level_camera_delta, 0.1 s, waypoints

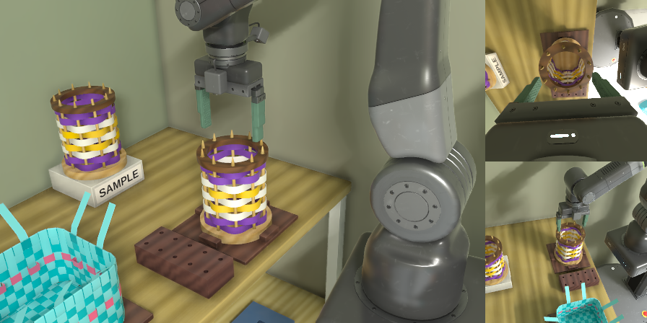R -35 401 879, 0 100 0, 82 0 -57, 102. Camera 613, -2 47 88, 100 4 0

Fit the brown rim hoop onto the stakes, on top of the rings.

R500440500500501500508
